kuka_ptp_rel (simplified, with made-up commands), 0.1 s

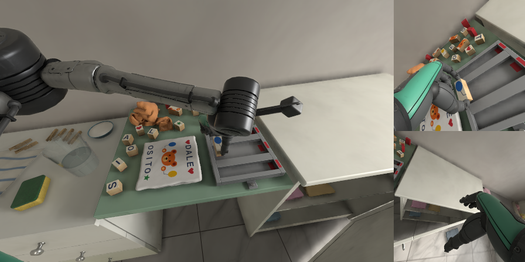R joints 75 129 -22 119 124 -77 10, 353 -408 312, 0 0 -100, 100 0 0, 96, tips 15 -12 123, 21 106 124, 4 106 125, -13 107 122, -28 104 102. L joints 122 30 -101 122 64 -96 112, 487 47 66, 2 2 -100, -93 -37 -2, 33, tips 15 -13 124, 15 -78 125, 7 -45 63, -10 -42 56, -22 -42 51. Torso joints 130. Base. Head 15 28. Camera 212 23 377, 68 22 -69, 24 -97 -7

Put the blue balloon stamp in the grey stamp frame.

R: PTP_REL {A1 -0.03, A2 0.02, A3 0.11, A4 0.05, A5 0.02, A6 -0.02, A7 0.07}
L: PTP_REL {A1 -0.44, A2 -0.16, A3 -0.37, A4 -0.10, A5 -0.46, A6 0.03, A7 0.28}
L: GRIP(17.9)
